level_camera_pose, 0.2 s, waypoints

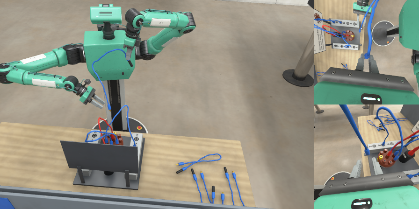R -284 972 1087, 79 59 -15, -10 -11 -99, 34. L -120 665 1122, -18 98 3, 16 0 99, 15. Base. Camera 1219, 3 66 75, 100 -4 0
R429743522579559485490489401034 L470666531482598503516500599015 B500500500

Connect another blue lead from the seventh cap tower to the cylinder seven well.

R430743521579559485490489401034 L470666531483598503516500599000
